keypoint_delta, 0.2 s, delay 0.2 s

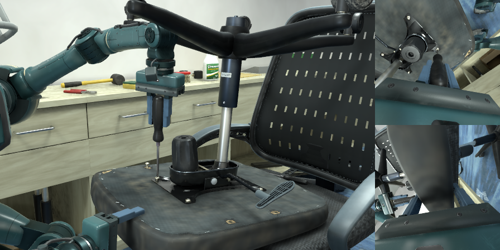R -108 379 686, 61 9 79, -8 100 -5, 73. L -72 189 885, -6 99 11, -92 -10 38, 30. Camera 988, 0 22 98, 100 1 0

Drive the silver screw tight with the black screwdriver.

R500499500498510499501490501 L501503497541503504459498503
